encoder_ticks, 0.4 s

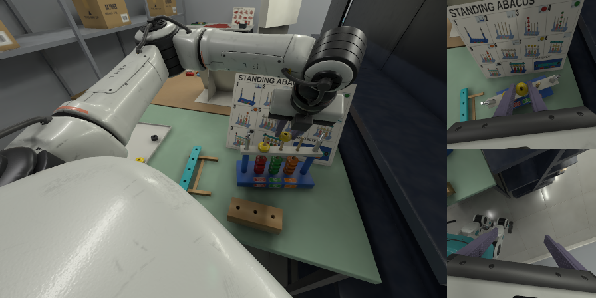R joints -15 100 58 129 -53 115 -127, 250 -340 287, 0 0 -100, 0 -100 0, 128. L joints 104 37 -91 111 -106 100 103, 511 198 201, 43 27 -86, 53 -85 0, 34. Torso joints 340. Base. Head 46 44. Camera 127 59 493, 50 52 -69, 72 -70 0
1873,3181,2712,3511,1444,3357,606,128,3232,2469,1008,3314,838,3190,3220,34,340,0,0,2048,2570,2549

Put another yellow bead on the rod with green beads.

1874,3180,2712,3511,1444,3358,606,128,3184,2473,979,3334,786,3159,3249,49,340,0,0,2048,2569,2549
